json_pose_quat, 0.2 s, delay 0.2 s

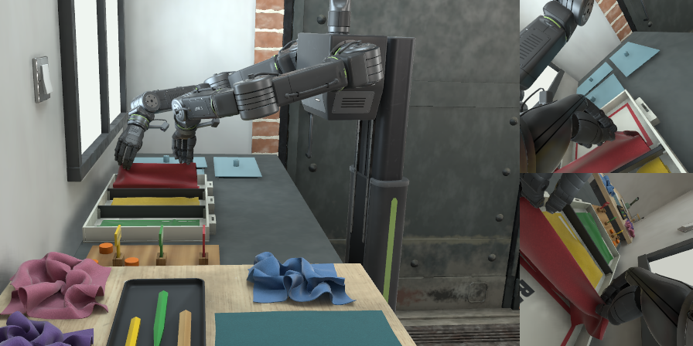R 646 -110 103, 31 -2 -95, 18 98 4, 0, tips 15 33 104, 17 48 105, 5 41 107, -10 39 102, -23 40 92. L 471 -84 119, 0 -2 -100, 4 100 -2, 0, tips 11 -35 105, 20 -42 105, 3 -43 106, -11 -38 102, -23 -40 92. Base. Camera 705 1534 501, -26 -93 -25, -96 26 3
{"right": {"position": [0.646, -0.110, 0.103], "rotation": [0.158, 0.092, 0.983, 0.005], "gripper": 0.000, "thumb": [0.015, 0.033, 0.104], "index": [0.017, 0.048, 0.105], "middle": [0.005, 0.041, 0.107], "ring": [-0.010, 0.039, 0.102], "little": [-0.023, 0.040, 0.092]}, "left": {"position": [0.471, -0.084, 0.119], "rotation": [0.000, 0.019, 1.000, -0.009], "gripper": 0.000, "thumb": [0.011, -0.035, 0.105], "index": [0.020, -0.042, 0.105], "middle": [0.003, -0.043, 0.106], "ring": [-0.011, -0.038, 0.102], "little": [-0.023, -0.040, 0.092]}, "base": [0.000, 0.000, 0.000]}

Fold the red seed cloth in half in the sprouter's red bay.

{"right": {"position": [0.644, -0.127, 0.087], "rotation": [0.161, 0.090, 0.982, 0.032], "thumb": [0.014, 0.046, 0.099], "index": [0.017, 0.042, 0.103], "middle": [0.004, 0.033, 0.103]}, "left": {"position": [0.467, -0.103, 0.100], "rotation": [0.001, 0.019, 1.000, -0.009], "thumb": [0.014, -0.053, 0.098], "index": [0.017, -0.032, 0.101], "middle": [0.004, -0.037, 0.103]}}
